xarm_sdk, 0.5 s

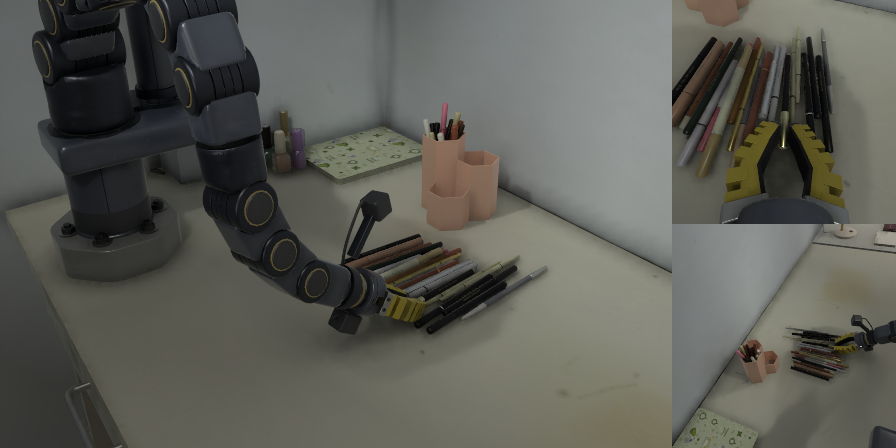R 343 224 16, -11 81 -57, 99 14 0, 7. Camera 913 -201 501, -76 45 -47, 53 85 -4
arm.set_servo_cartesian([343.1, 223.9, 15.6, 179.7, -55.1, 98.5])
arm.set_gripper_position(67)

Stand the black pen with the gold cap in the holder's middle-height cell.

arm.set_servo_cartesian([342.0, 226.6, 22.0, 179.9, -55.1, 98.4])
arm.set_gripper_position(53)
